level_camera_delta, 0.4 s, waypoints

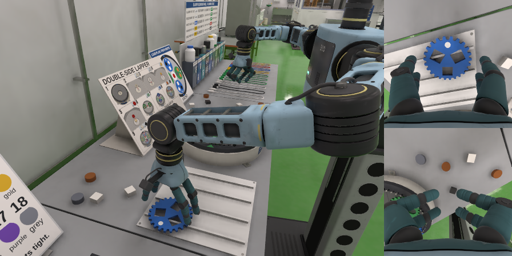R 234 350 1120, 0 100 0, 83 0 55, 26, tips 19 -21 109, 19 21 109, -19 21 109, -19 -21 109. L -43 453 455, -1 100 0, -84 -1 54, 112, tips 19 66 131, 19 -66 132, -19 -66 131, -19 66 131. Base. Camera 503, 1 47 88, 100 -3 0

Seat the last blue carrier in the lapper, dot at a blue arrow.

R500500500500500500501t500500500i500500500m500500500r500500500 L502533502500500500500i500500500m500501500r500500500 B500500500
